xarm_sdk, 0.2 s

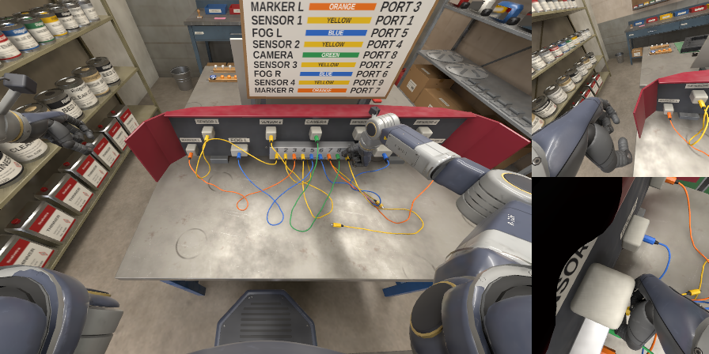R 648 -331 872, 36 53 -77, -1 -82 -57, 1, tips 13 35 106, 18 57 109, 6 45 63, -10 43 56, -22 41 51. L 472 446 1105, 19 -32 -93, -87 -50 0, 15, tips 18 -26 106, 17 -69 107, 6 -44 74, -10 -41 66, -22 -40 59. Base. Head 0 52. Camera 106 0 1434, 62 0 -79, 0 -100 0
right.set_servo_cartesian([647.9, -331.2, 872.4, -143.3, -16.6, -13.1])
right.set_gripper_position(9)
right.move_thumb(12.8, 35.0, 105.8)
right.move_index(18.3, 57.5, 109.3)
right.move_middle(6.2, 44.6, 63.0)
right.move_ring(-10.4, 43.0, 55.7)
right.move_little(-22.0, 41.2, 50.7)
left.set_servo_cartesian([471.9, 445.6, 1104.5, -179.9, -22.1, -60.0])
left.set_gripper_position(135)
left.move_thumb(17.6, -25.8, 106.0)
left.move_index(17.3, -68.6, 107.5)
left.move_middle(6.3, -43.5, 74.3)
left.move_ring(-9.9, -40.6, 66.1)
left.move_little(-21.6, -39.5, 59.3)
base.move(0.0, 0.0, 0.0)
head.move(-0.1, 52.0)

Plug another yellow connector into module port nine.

right.set_servo_cartesian([655.1, -329.2, 874.8, -143.2, -17.1, -14.1])
right.set_gripper_position(0)
right.move_thumb(19.9, 55.0, 93.4)
right.move_index(22.6, 35.9, 93.6)
right.move_middle(6.2, 44.6, 62.9)
right.move_ring(-10.6, 43.3, 55.6)
right.move_little(-21.5, 41.2, 50.6)
left.set_servo_cartesian([472.9, 445.7, 1104.0, -180.0, -22.1, -60.0])
left.move_index(17.2, -69.3, 107.6)
left.move_middle(6.3, -43.5, 74.4)
left.move_ring(-10.0, -40.7, 65.5)
left.move_little(-21.2, -39.6, 59.1)
base.move(0.2, 0.1, 0.0)
head.move(-0.3, 52.0)
